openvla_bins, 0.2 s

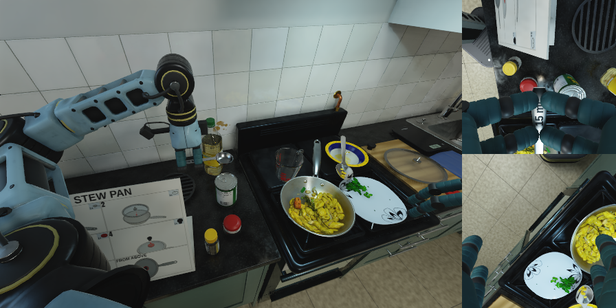R 440 131 371, 0 76 66, -84 -36 41, 112, tips 19 -66 131, 19 66 131, -19 66 131, -19 -66 131. L -101 28 487, 0 76 66, -22 -64 74, 1, tips 19 9 108, 19 -8 107, -19 -8 107, -19 8 107. Base. Head 33 41. Camera 661, 0 -75 -66

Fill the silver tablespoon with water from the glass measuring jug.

128 128 128 128 128 128 255 128 128 128 128 128 128 128 128 128 128 128 128 128 128 128 128 128 128 0 128 128 128 128 128 128 128 128 128 128 128 128 163 92 140 128 128
